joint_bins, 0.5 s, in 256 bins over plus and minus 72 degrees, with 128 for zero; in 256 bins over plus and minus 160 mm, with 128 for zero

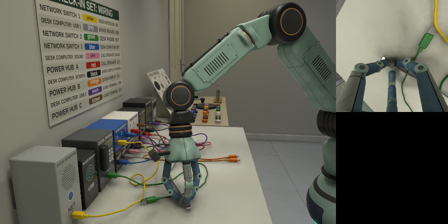R joints -27 24 93 11 53 88, 432 284 22, -10 22 -97, 36 -90 -24, 23, tips 0 -20 146, 17 10 146, -17 10 146. Torso joints 115. Base. Camera 354 903 381, 18 -96 -22, -98 -19 -1

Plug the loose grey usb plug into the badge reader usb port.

128 128 128 128 128 128 42 128 128 128 128 128 128 128 128 128 128 128 128 128
